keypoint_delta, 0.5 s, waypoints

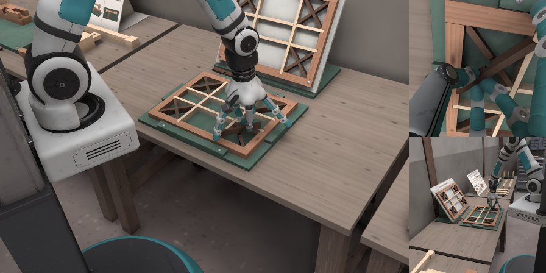R 56 712 911, 5 100 -1, -11 1 99, 5, tips 0 -11 147, 89 -29 145, 6 8 147, -6 8 146, -100 -32 140. Base. Camera 769, -5 63 77, 100 8 0

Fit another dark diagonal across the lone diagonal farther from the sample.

R498509500497500504498500495t500522485i500500500m488481485r511486489l500500500 B500500500
